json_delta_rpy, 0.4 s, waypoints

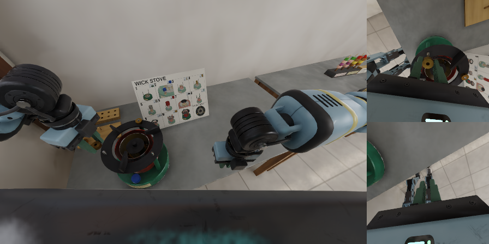R 295 -142 203, 2 1 -100, 6 -100 -1, 12. L 327 281 274, 0 0 -100, 98 -18 0, 27. Base. Camera 136 1 618, 64 0 -77, 1 -100 0

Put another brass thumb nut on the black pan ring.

{"right": {"position": {"x": 0.0, "y": -0.1, "z": -0.4}}, "left": {"position": {"x": 0.4, "y": 0.3, "z": -5.2}, "grip": 0.16}}
